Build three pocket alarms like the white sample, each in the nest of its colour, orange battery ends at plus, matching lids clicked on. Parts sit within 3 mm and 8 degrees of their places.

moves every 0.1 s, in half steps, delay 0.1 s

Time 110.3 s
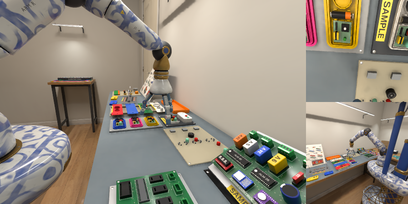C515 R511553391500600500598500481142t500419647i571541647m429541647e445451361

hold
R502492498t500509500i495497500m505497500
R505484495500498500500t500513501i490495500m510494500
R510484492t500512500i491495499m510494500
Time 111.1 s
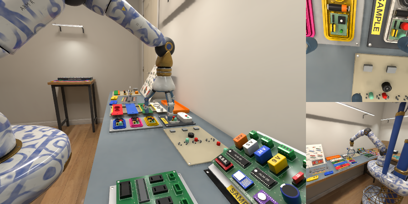C515 R514549389500600500598500482113t500435647i556532646m445532646e447451360

R517498487t500507500i489494500m511494500
R519500490500498500500t500508500i489494500m510494500
R517500489t500508500i489494500m510494500
R517500487500498500500t500508500i490494500m510494500
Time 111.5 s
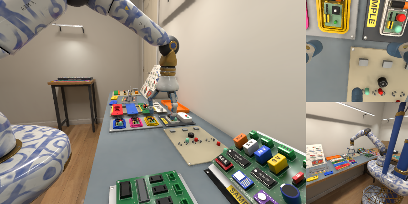C515 R517549386500600500599500484088t500443647i543525647m457525647e449452359

R517500487t500508500i490494500m510494500
R517500489500496500500t500508500i490494500m510494500
R517498489t500510500i490494500m510494500
R517498489t500512500i490494500m510494500
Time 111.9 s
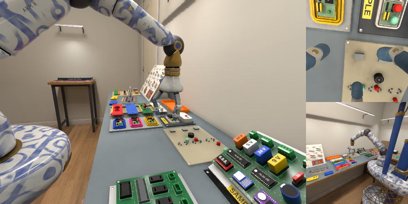C515 R521549383499600500599501486063t500453647i531518647m469518647e452453358

R517500487498498498500t500512500i490494500m510494500
R517500487t500512500i489494500m510494500
R517500487500496500500t500512500i494496500m506496500
R517500489t500512500i495497500m505497500
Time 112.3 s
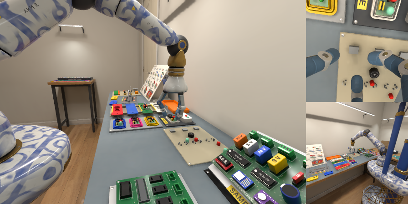C515 R525549381500600500599500487035t500468647i519511647m481511647e454455357

R517500489500498500500t500512500i497498500m504498500
R517498489500498500500t500504498i493496497m507496497
R517500487500498500500t500513494i480489489m520489489
R517500487500498500500t500503500i500500501m500500501
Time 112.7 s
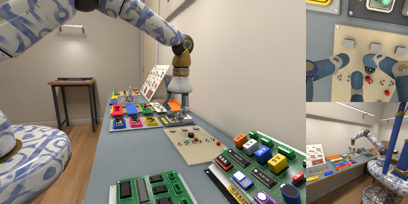C515 R529549378500600500599500489017t500480646i513507645m487507645e457456356

R517500487500496500500t500509498i492496496m508495496
R517500487t500495503i508505504m492505504
R517498487500498500500t500497502
R517498489500498498500
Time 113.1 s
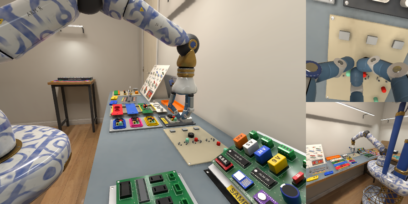C515 R532549376500600500600500491008t500485645i509505644m491505644e460458354

R517500489500496498500
R517500487
R517500487500498500500
R517500489500498500500
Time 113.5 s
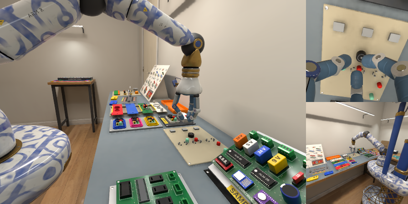C515 R536549373500600500600500493018t500482647i514508646m486508646e462459353

R517500489500496500500
R517500487
R517498487500498500500
R517498489500498500500
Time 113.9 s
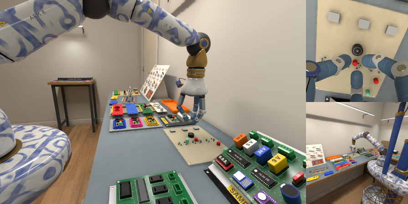C515 R540549371500600500600500495018t500482647i514508646m486508646e465462352

R517500489500496500500
R517500489
R517500487500498500500
R517500487500498500500
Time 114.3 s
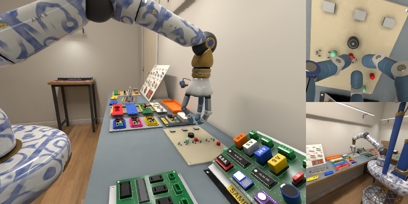C515 R543549368500600500600500497018t500482647i514508646m486508646e468464350

R517500487
R517500487500498498500
R517500487500496500500
R517498489
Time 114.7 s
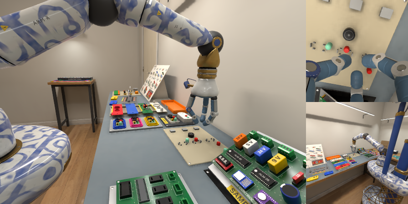C515 R547549365500600500600500499018t500482647i514508646m486508646e470467348

R517500489500498500500
R517500487500498498500
R517500487
R517502489500498500500
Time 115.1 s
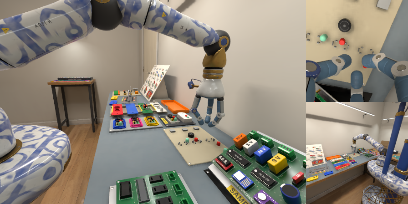C515 R551549363500600500600500501018t500482647i514508646m486508646e473470347

R517502489500496500500
R517502489
R515504489
R515506489500498500500
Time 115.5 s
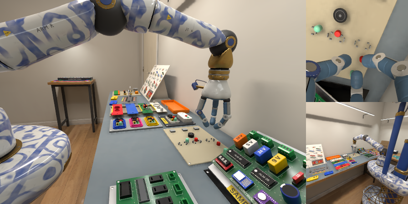C515 R554550360500600500600500503018t500482647i515508646m486508646e476474345

R517508489
R514510491500498500500
R512512490
R512514492500498500500
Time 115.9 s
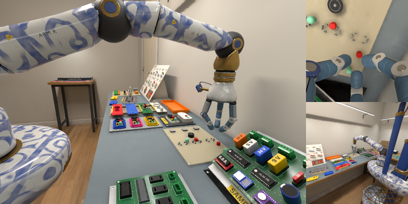C515 R558552358499600500600500504018t500482647i515508646m486508646e479478343

R509516494
R505518495
R503516496498498498500
R502512498
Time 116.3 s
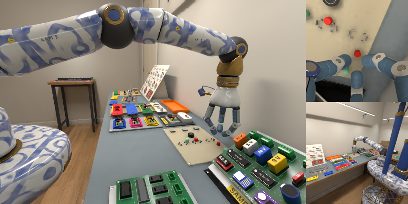C515 R559555357500600500600500505018t500482647i515508646m486508646e480481342

R500504500500500500500
hold
hold
R500516500
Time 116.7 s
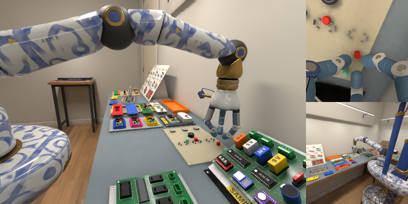C515 R559557357500600500600500506018t500482647i515508646m486508646e480481342

R500532500
R500536500
R500528500t500503500i498499500m502499500
R500516500t500505500i496498500m504498500
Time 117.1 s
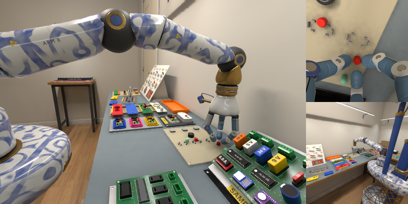C515 R559563357500600500600500506018t500483647i515508646m486508646e481484343

Rt500505500
Rt500505500i496498500m504498500
Rt500505500i496498500m504498500
Rt500503498i496498498m504498498
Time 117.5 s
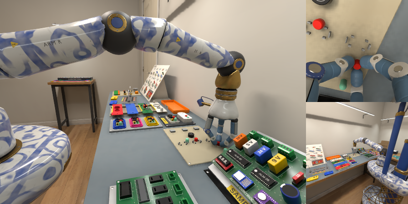C515 R559564357500600500600500506010t500488647i511507647m489506647e481484343

R500496500t500504497i494496496m506497496
R500480500
R498460502i495497497
R480436510
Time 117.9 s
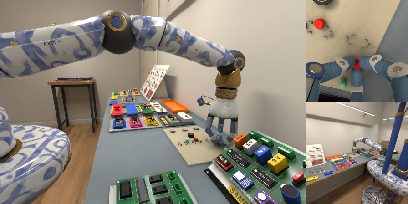C515 R559561357500600500600500506008t500488646i511506646m489506646e480482343

R459424520e459428522
R431436537
R409462546
R397484552500498502500
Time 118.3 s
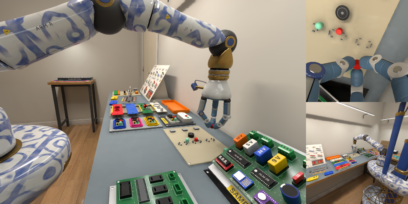C515 R548548363501600500600499506008t500488646i511506646m489506646e468464349

R395494554
R395498556
R393500555
R395500554500498500500
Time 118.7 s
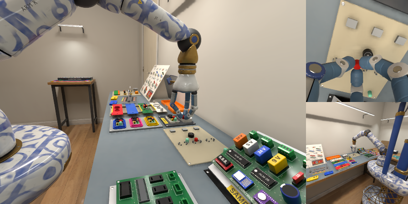C515 R526546375500600500600500507008t500488646i511506646m489506646e452450353

R395500554
R395500556
R395500554
R399504553
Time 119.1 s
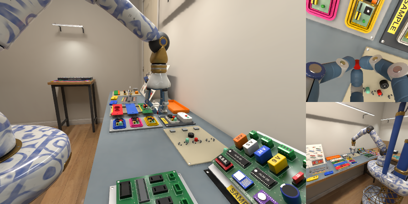C515 R503547386501600500600499507008t500488646i511506646m489506646e437442355

R409508546502498502500
R436520532
R466528517500500502500
R488522508
